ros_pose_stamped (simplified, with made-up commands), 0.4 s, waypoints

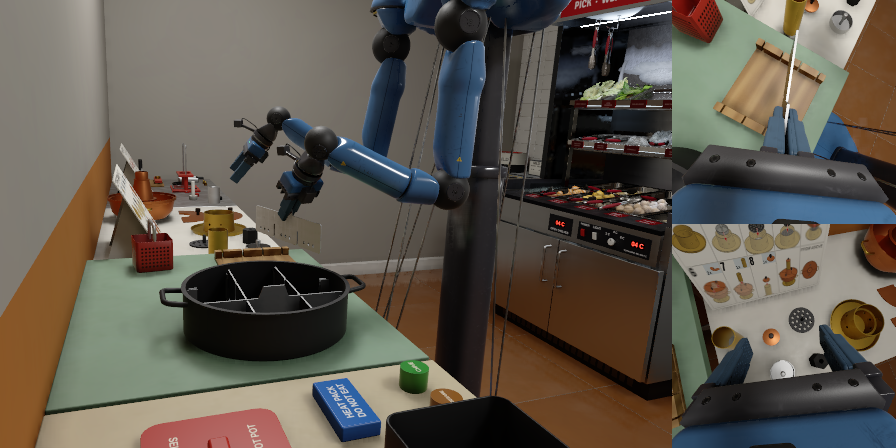R 523 -376 1006, 58 -21 -79, -6 -98 21, 94. L 434 66 959, 24 -53 -81, -91 -43 0, 7. Base. Camera 656 1339 1210, -26 -94 -21, -97 26 4
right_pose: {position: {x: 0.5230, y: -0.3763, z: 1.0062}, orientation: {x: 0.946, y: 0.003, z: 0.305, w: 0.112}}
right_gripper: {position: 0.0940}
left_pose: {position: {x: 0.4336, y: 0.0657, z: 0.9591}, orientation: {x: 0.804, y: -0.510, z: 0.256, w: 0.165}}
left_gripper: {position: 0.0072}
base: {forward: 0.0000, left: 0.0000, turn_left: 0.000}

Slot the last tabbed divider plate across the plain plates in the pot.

right_pose: {position: {x: 0.5228, y: -0.3764, z: 1.0062}, orientation: {x: 0.946, y: 0.003, z: 0.305, w: 0.112}}
left_pose: {position: {x: 0.4690, y: 0.1606, z: 0.9726}, orientation: {x: 0.898, y: -0.316, z: 0.288, w: 0.102}}
left_gripper: {position: 0.0002}
